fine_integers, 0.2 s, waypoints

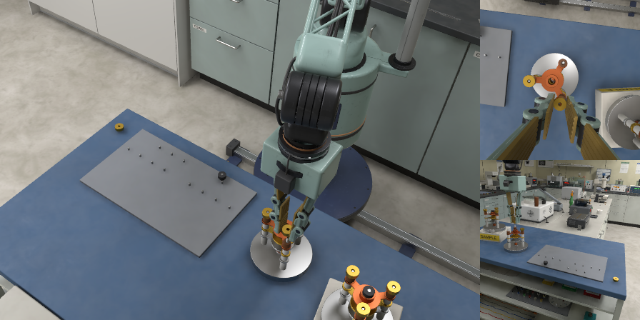R 875 69 1034, -1 -1 -100, 26 97 -1, 22. Base. Camera 1555 172 1939, -66 -21 -73, -34 94 4
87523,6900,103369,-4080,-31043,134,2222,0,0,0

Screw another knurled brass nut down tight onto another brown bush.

87757,7239,103169,-3792,-31184,-83,8,0,5,-2
